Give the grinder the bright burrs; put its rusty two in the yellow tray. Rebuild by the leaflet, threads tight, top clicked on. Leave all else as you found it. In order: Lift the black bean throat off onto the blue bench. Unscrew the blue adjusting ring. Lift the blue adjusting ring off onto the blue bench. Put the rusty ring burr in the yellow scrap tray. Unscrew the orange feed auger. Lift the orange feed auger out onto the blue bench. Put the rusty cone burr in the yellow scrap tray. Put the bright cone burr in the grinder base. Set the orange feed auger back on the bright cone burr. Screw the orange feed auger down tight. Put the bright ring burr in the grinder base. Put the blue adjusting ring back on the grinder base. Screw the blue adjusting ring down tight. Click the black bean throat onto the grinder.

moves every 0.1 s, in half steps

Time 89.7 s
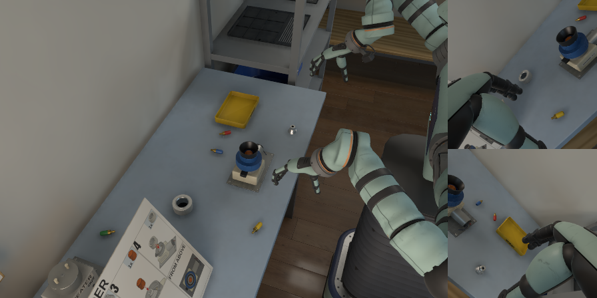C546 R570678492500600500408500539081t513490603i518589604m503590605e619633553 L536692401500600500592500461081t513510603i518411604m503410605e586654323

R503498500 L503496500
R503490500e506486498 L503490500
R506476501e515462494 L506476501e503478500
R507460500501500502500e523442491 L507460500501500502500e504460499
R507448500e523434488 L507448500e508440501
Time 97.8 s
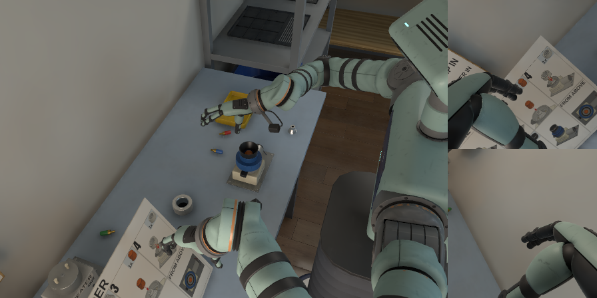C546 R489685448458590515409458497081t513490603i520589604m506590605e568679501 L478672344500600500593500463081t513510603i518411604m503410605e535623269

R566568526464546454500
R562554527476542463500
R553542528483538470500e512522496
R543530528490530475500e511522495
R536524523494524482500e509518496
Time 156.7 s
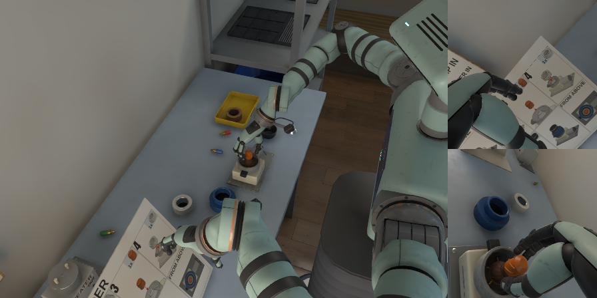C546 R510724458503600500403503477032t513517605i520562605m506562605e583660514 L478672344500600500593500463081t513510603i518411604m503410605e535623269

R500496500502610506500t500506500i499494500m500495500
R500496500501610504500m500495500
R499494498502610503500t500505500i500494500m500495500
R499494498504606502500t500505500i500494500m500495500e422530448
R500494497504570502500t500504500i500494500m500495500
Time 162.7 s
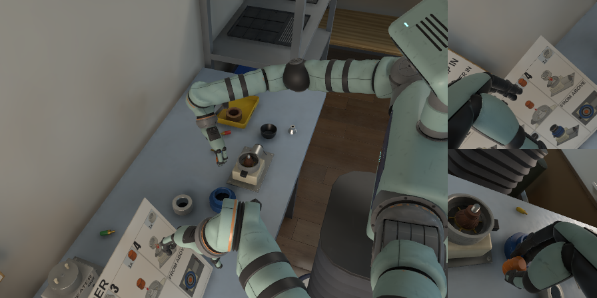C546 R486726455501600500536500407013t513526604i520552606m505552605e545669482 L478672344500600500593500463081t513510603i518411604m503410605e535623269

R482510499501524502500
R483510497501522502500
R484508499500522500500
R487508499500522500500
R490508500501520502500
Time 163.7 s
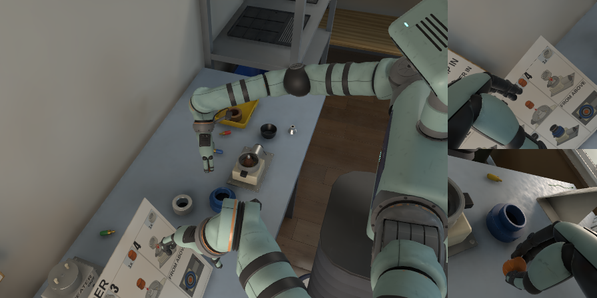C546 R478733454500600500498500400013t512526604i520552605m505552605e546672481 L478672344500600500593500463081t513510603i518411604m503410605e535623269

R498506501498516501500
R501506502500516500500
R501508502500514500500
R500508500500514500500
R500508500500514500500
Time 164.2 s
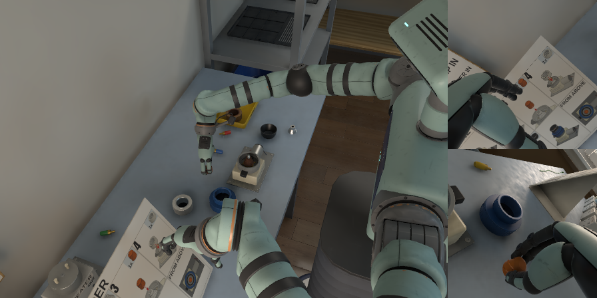C546 R477736454500600500483500401014t512526604i520552605m505552605e548674483 L478672344500600500593500463081t513510603i518411604m503410605e535623269

R503508500498512501500
R503508500500512503500
R503510500500512500500e505500506
R503516500500512500500e501502502
R504522502500512500500
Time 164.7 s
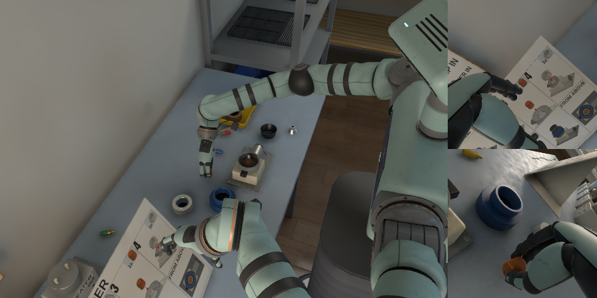C546 R477740454500600500470500404014t512526604i520552605m505552605e550675485 L478672344500600500593500463081t513510603i518411604m503410605e535623269

R504522502500510500500
R503516500t502513496i499492498m500495498
R503508500t501504499i500497499m500498499
Rt500499500i500501500m500501500
Rt500498500i499501500m500501500
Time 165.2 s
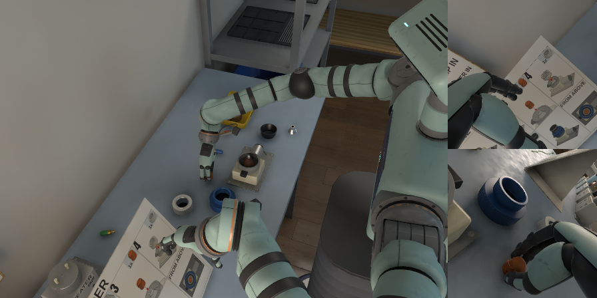C546 R477744454500600500467500406016t512524604i520553606m505553605e551678484 L478672344500600500593500463081t513510603i518411604m503410605e535623269

Rt500498500i499502500m500502500
R503496500t500498500i499502500m500503500
Rt500495500i500506500m500506500
Rt500493500i500508500m500507500
Rt501495500
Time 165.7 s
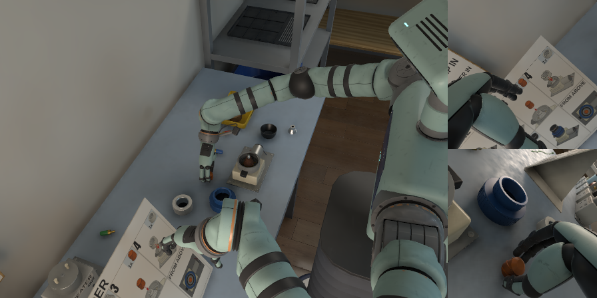C546 R477744454500600500467500406029t512518604i520560606m505560605e551678484 L478672344500600500593500463081t513510603i518411604m503410605e535623269

Ri500503500m500503500
R503492500500502500500
R503474500500508500500
R504452502501516502500t500501500i500499500m500499500
R511440502501526502500
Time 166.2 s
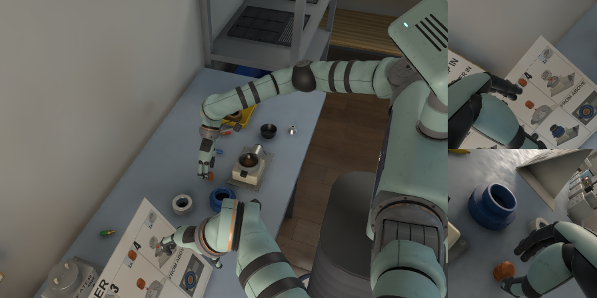C546 R477737454500600501459501409032t513517604i520562606m505561605e553675488 L478672344500600500593500463081t513510603i518411604m503410605e535623269

R522438504498532501500
R544444505497532500500
R562452507499532498500
R572456507500534500500
R575458507498534501500e559442551
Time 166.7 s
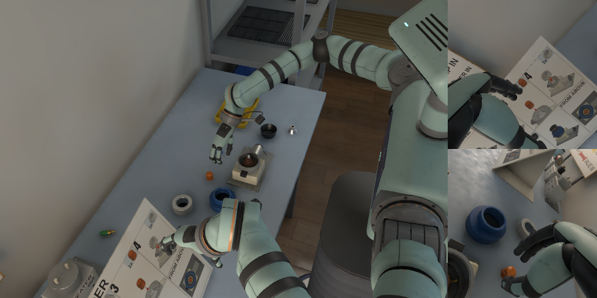C546 R489725456499600501434501425030t513518604i519561606m505561605e566662506 L478672344500600500593500463081t513510603i518411604m503410605e535623269

R575460507497532500500
R572462507499532498500
R564472506499532498500
R554488506499532498500
R535510504499534498500
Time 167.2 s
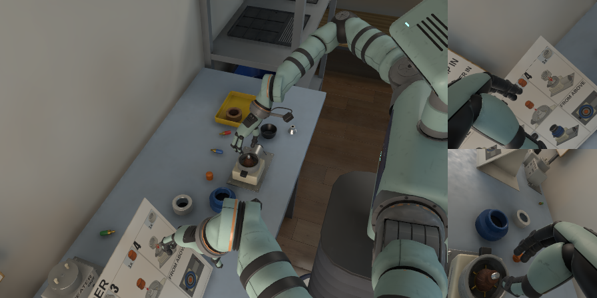C546 R508717458499600500413499451030t513518604i520561606m505561605e581652515 L478672344500600500593500463081t513510603i518411604m503410605e535623269

R517528503499534498500
R507538500500532500500
R503538500500532500500t500502500i500496500m500498500
R502530499500526500500t500504500i500494500m500495500
R502522499500516500500t500504500i500494500
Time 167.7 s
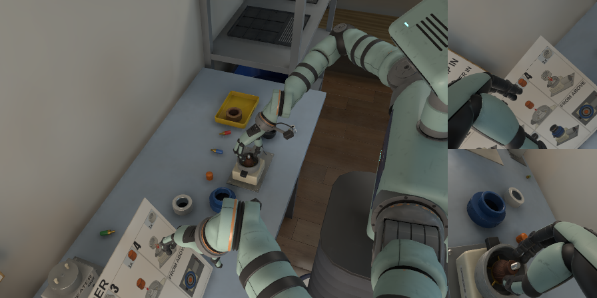C546 R509727458500600499403500477024t513520604i520557606m505558605e582661514 L478672344500600500593500463081t513510603i518411604m503410605e535623269

R502512499t500504500i500494500m500495500
Rt500504500i500494500m500495500
R503498500t500504500i500494499m500495500
Rt500504500i500493499m500495500
Rt500504500i500499500m500495500
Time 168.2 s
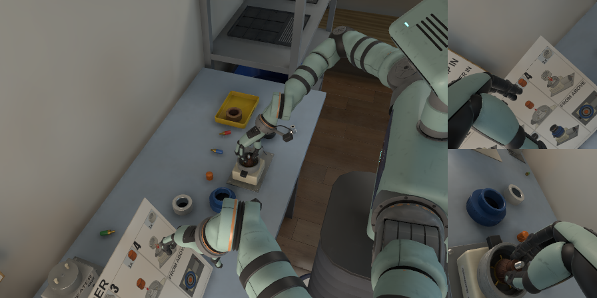C546 R509728458500600500402500478013t513525604i520550606m505551605e582663514 L478672344500600500593500463081t513510603i518411604m503410605e535623269

R503496500500498500500t500504500m500501500
Rt500504499i499497499m500498499
Rt500508498i499494498m500496498
R503498500t500508497i499493498m500494498
Rt500509497i499492497m499493497
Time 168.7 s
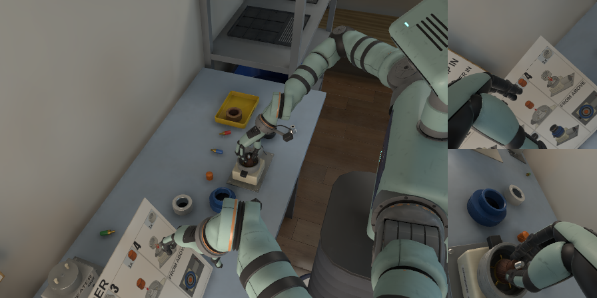C546 R509728458500600500403500478011t513527604i520550606m506551605e582663514 L478672344500600500593500463081t513510603i518411604m503410605e535623269

R503494500i499493498
R503480500501508502500
R503464500501516502500t501510497m500494498
R503450500500520500500t501509497m500495498
R504442505500524500500
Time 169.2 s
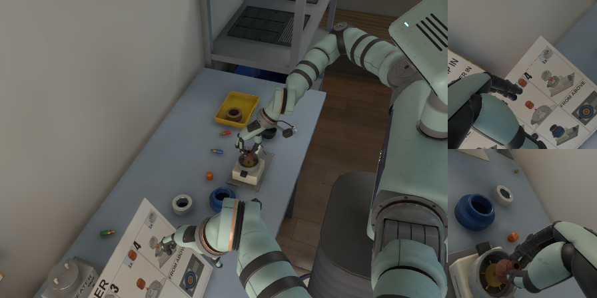C546 R509720458500600500401500490010t512527604i520549606m505550605e582660514 L478672344500600500593500463081t513510603i518411604m503410605e535623269

R503446525500528500500
R503456548500528500500
R503484575500528500500
R502510595500528500500t502511497i499493498m500494498e538484512
R503522602500528500500t502513496i498492497e533488508
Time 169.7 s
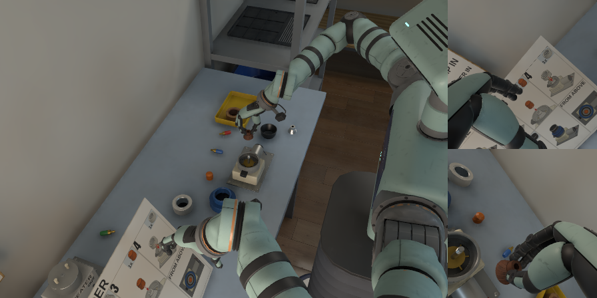C546 R509716476500600500401500517010t512527604i520549606m505550605e588653517 L478672344500600500593500463081t513510603i518411604m503410605e535623269

R503524602502528499500
R501524600502528499500m500494497
R501524600500526500500
R501522600501526502500
R503522599501528502500
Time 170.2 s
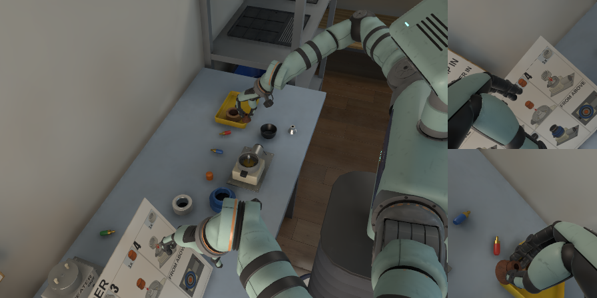C546 R508723504500600499409500542009t512527604i520548605m505550605e595653518 L478672344500600500593500463081t513510603i518411604m503410605e535623269

R501522600501528502500
R501524600503528500500
R502524598503528500500
R501522590500528500500
R501516573500522500500
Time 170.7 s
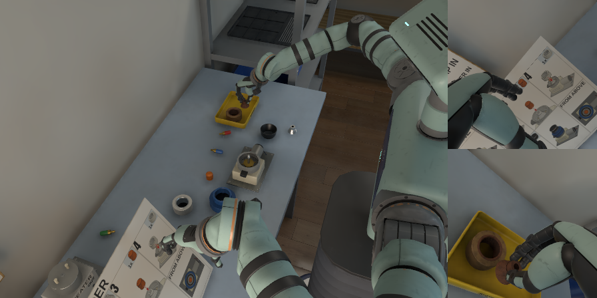C546 R508730531500600499423501564009t512527604i520548605m505550605e595657518 L478672344500600500593500463081t513510603i518411604m503410605e535623269

R503510555503514500500
R501504529
hold
Rt503511497i499493498m500495499
Rt503509498i499494498m500496499
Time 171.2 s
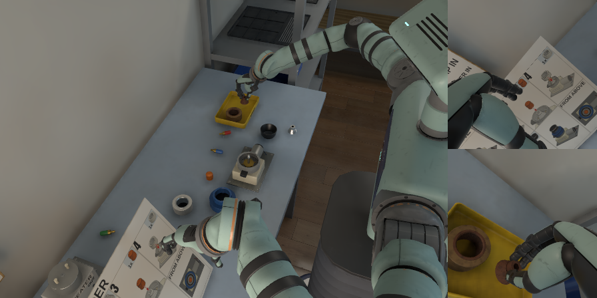C546 R508732537500600500426500567010t513527604i520549606m505550605e594658518 L478672344500600500593500463081t513510603i518411604m503410605e535623269

hold
hold
Rt501510497
R499496498
hold
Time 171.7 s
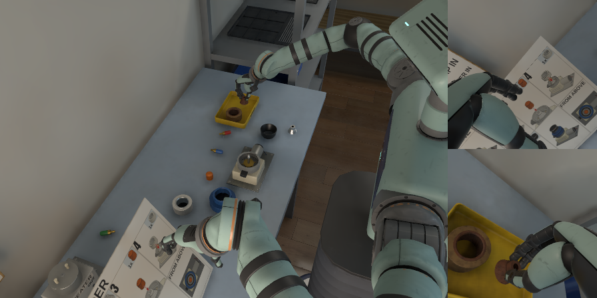C546 R507732537500600500426500567010t513526604i520549606m505550605e594658518 L478672344500600500593500463081t513510603i518411604m503410605e535623269

R500496497
hold
hold
R502510499
R499522498e488510497
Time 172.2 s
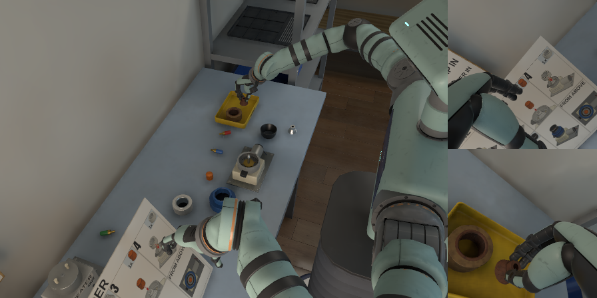C546 R507734536500600500426500567010t513527604i520549606m505550606e593659517 L478672344500600500593500463081t513510603i518411604m503410605e535623269

R499528498
R499528498
R500524497
R500518497t501507498i499495498m500497498
R502510499t500503499i500498499m500499499
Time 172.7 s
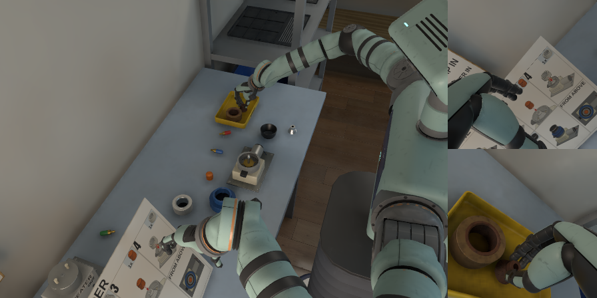C546 R507741536500600500426500567010t513526604i520549606m505550605e591663516 L478672344500600500593500463081t513510603i518411604m503410605e535623269

Rt500499500i500501500m500501500
Rt500499500i500502500m500501500
Rt500498500i500502500m500502500
Rt500498500i500502500m500503500
Rt500495500i499507500m500507500
Rt500494500i499509500m500509500
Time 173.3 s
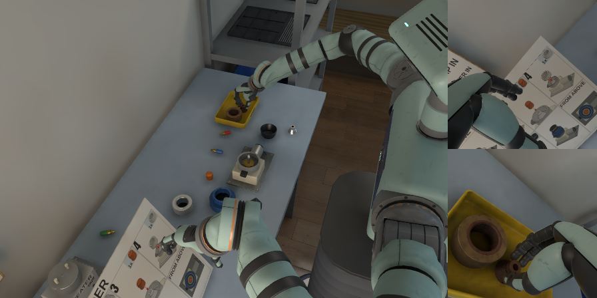C546 R507741536500600500426500567016t513523605i521552606m505553605e591664516 L478672344500600500593500463081t513510603i518411604m503410605e535623269

Rt500496500m500506500
Ri500504500m500503500
R502494499
R502480499
R505462496t500499500i500501500m500501500
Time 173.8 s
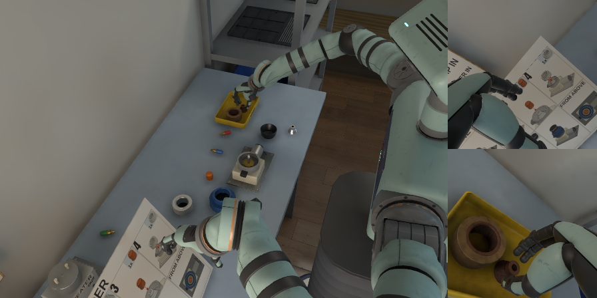C546 R507740536500600500426500567029t513519605i520560606m506560605e591663516 L478672344500600500593500463081t513510603i518411604m503410605e535623269

R519450489500502500500
R537446476500504500500
R558464460498504501500
R577488449
R583498444499504498500
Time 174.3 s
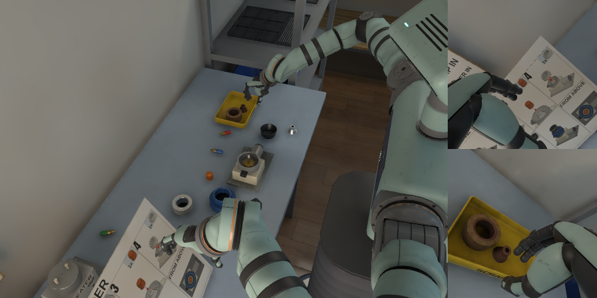C546 R519730528499600500427499569030t513518605i520561606m506561605e603654519 L478672344500600500593500463081t513510603i518411604m503410605e535623269

R584500442499504498500
R582500443499504498500
R582502443499504498500
R583502444499504498500e539470496
R577500449
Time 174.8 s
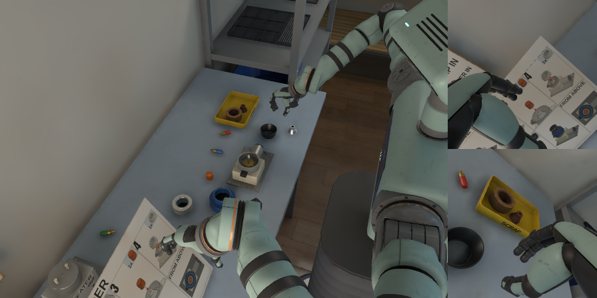C546 R539731515500600501430499571030t513518605i520561606m506561605e617647519 L478672344500600500593500463081t513510603i518411604m503410605e535623269

R561498458499502498500
R545500470
R524500482
hold
hold
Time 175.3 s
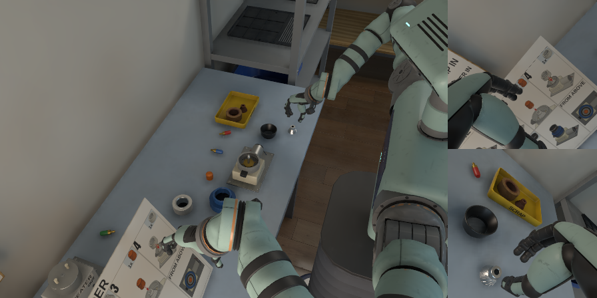C546 R551731506500600500431500572030t513518605i520561606m506561605e622645518 L478672344500600500593500463081t513510603i518411604m503410605e535623270

hold
R500512500
R499528498
R499536498
R499536498t500503500i500496500m500497500
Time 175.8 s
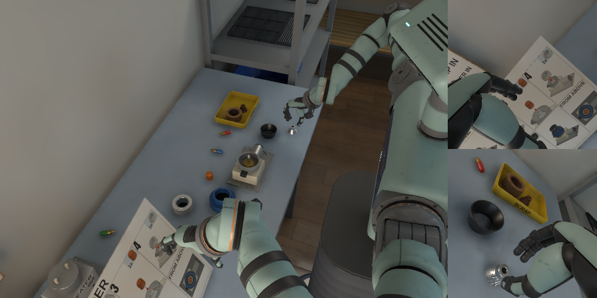C546 R550735506500600500431500572030t513518605i520561606m506561605e620649519 L478672344500600500593500463081t513510603i518411604m503410605e535623270

R500532500t500505500i500494500m500495500
R502524499t500505500i500494500m500495500
R502510499t500505500i500494500m500495500
Rt500504500i500494500m500495500
Rt500504500i500494500m500495500
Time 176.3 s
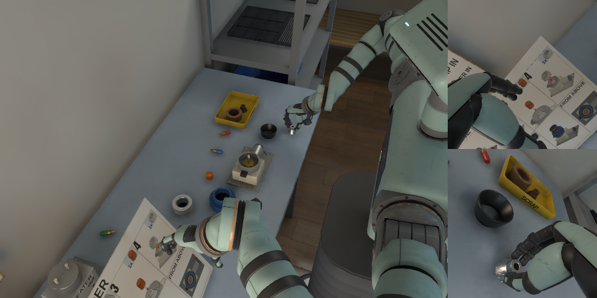C546 R550742506500600500431500572018t513524605i520554606m506555605e619654519 L478672344500600500593500463081t513510603i518411604m503410605e535623269

Rt500504500i500493500m500495500
R502498499500498500500i500498500m500494500
Rt500503499i500497499m500498499
Rt501509497i499495498m500497498
Rt501513496i499493497m499496497
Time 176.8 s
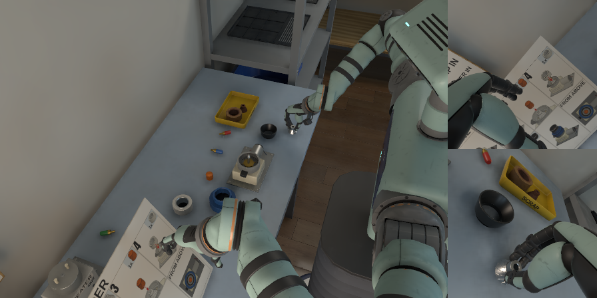C546 R550742506500600500430500572011t513526605i520549606m506550605e619654519 L478672344500600500593500463081t513510603i518411604m503410605e535623269

Rt501511497i499495498
Rt501510497
R502494499501498502500
R502482499500492503500
R499468498498484501500
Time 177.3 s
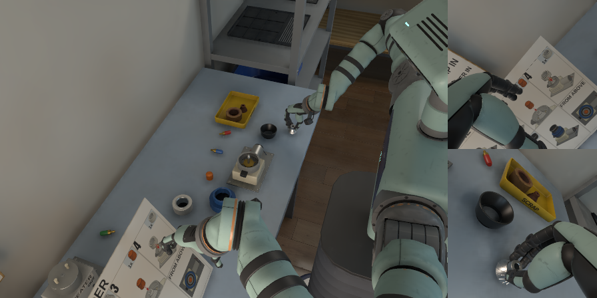C546 R550742506500600500429500570010t513527604i521549606m505550605e620652519 L478672344500600500593500463081t513510603i518411604m503410605e535623269

R489448485500476500500
R476434470500470500500
R459442451500468500500t501511497i498493498m500495498
R445456434500468500500t501512496
R437464427500468500500t501513496i498492497m500494497
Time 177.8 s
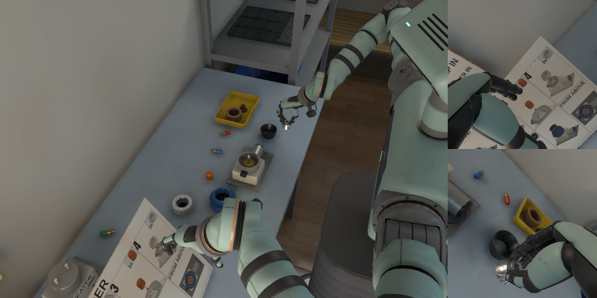C546 R541727496500600500412500548010t513527604i520549606m505550605e617647519 L478672344500600500593500464081t513510603i518411604m503410605e535623270

R436466425500470500500e440518506
R437464427500470500500
R439464426498468501500
R439464426498468501500
R439464426500468500500
